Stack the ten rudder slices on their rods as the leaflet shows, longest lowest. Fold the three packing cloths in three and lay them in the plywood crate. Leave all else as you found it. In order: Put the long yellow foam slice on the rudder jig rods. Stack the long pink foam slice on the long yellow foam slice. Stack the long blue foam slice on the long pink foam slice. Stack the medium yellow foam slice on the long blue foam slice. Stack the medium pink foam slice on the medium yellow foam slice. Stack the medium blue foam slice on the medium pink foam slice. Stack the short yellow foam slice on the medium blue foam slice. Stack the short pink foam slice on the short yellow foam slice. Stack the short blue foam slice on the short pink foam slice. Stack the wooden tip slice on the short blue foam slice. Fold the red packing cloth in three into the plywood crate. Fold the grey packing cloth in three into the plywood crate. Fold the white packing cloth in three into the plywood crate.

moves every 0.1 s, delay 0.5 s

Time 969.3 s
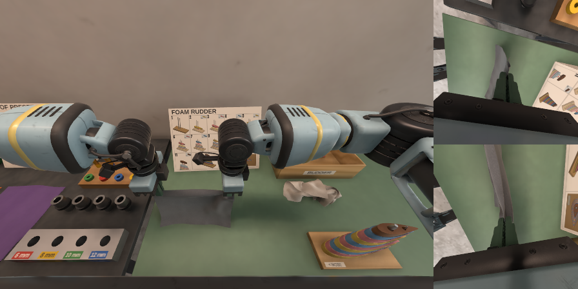C543 R510602308500600500497500600002e588541301 L456603306500600500497500600003e385530285 E500543

R516466506 L517466505
R514470505e509485492 L514470504
R511478504e507487493 L510478503
R506486502 L507486502
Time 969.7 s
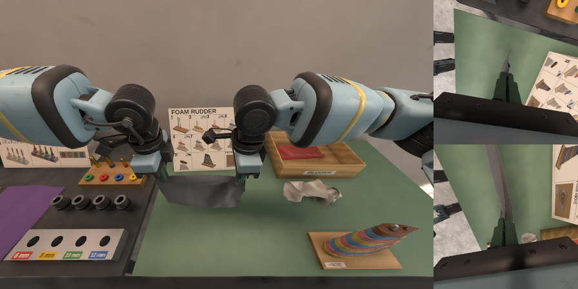C543 R518585310500600500497500600002e594533297 L464586308500600500497500600003e391522287 E500543

R503494501 L503494501
hold
hold
hold
